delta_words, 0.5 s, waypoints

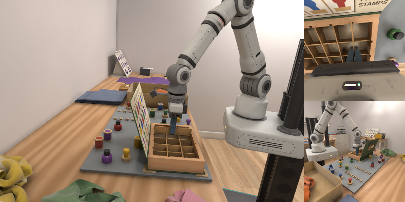R 105 344 762, 0 100 0, 3 0 100, 2. Camera 402, 2 29 96, 100 -7 0

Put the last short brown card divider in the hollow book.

R down 24 close 2
